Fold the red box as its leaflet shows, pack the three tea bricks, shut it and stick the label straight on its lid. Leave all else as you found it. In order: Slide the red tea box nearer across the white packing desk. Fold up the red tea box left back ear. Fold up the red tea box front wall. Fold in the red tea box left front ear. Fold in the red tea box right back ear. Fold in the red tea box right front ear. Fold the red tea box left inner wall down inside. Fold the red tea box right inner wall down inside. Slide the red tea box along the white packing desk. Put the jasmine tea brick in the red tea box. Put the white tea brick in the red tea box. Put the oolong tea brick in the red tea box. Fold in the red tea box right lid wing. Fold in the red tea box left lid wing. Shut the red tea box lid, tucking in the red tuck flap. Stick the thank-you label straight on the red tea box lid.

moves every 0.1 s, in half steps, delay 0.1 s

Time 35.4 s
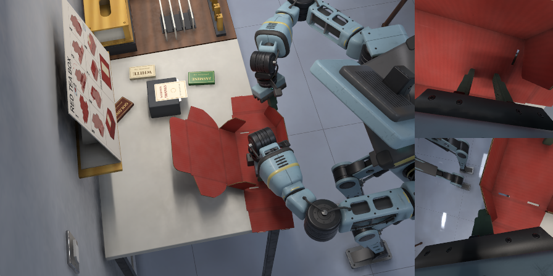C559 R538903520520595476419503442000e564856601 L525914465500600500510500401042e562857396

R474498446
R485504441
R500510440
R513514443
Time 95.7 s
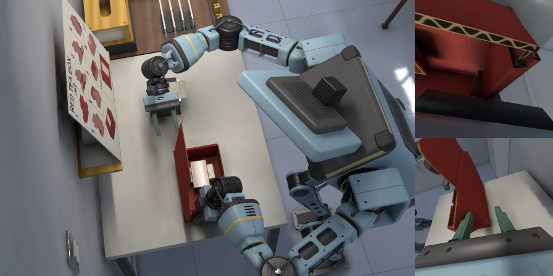C559 R449875481516553417401505484049e501859572 L470912424452587493515501401009e529858356

R514502436499498498489
R509504440
R505506446497500499482
R498506463498502501500
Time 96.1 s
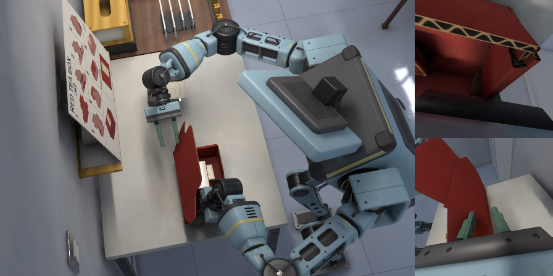C559 R451874469518553417402506483031e498858567 L470912423452587494515501401009e529858355

R489502487500502500477
R490504494
R496504495
hold
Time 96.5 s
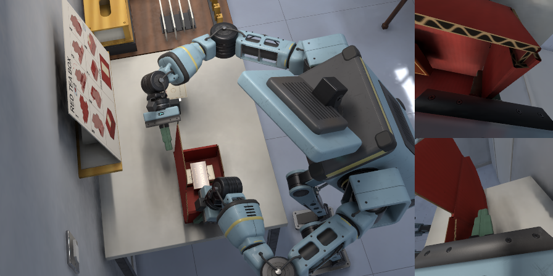C559 R450874466518553417402506483000e496858563 L470912423452587493515500401009e529858356

L500506504500500504525
hold
L499508503
hold
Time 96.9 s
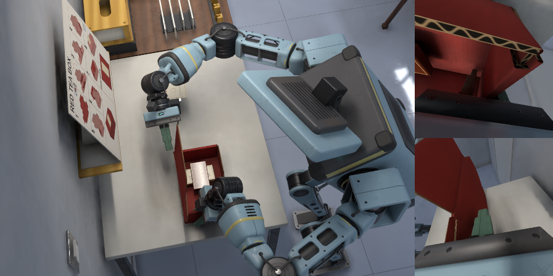C559 R450874466518553417402506483000e496858564 L470912423451587493515501401034e529858356

L501502502
L504470503499498503500
L506436504499500503486e500462500
L511420504500512500500
